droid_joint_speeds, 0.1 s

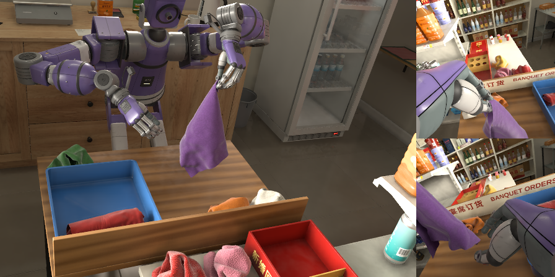R joints 104 70 -69 129 55 -40 103, 529 -111 199, 18 79 -58, 98 -22 1, 35, tips 15 22 124, 21 72 125, 4 72 126, -13 72 122. L joints 154 28 -88 81 87 -80 75, 611 48 387, 8 -34 -94, -97 -23 0, 0, tips 14 -40 125, 22 -52 126, 4 -48 126, -13 -47 121. Torso joints 338. Base. Camera 1686 -533 927, -75 40 -52, 38 91 16

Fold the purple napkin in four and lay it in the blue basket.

[-0.08, -0.10, 0.06, 0.22, -0.49, -0.37, 0.57, 0.63, 0.000, 0.000, 0.000, 0.000, 0.000, 0.000, 0.000, 0.000, 0.000, 0.000, 0.000, 0.000, 0.05, -0.24, -0.06, -0.14, -0.22, -0.32, 0.61, 1.00, 0.000, 0.000, 0.000, 0.000, 0.000, 0.000, 0.000, 0.000, 0.000, 0.000, 0.000, 0.000, 0.001, 0.000, 0.000, 0.00]
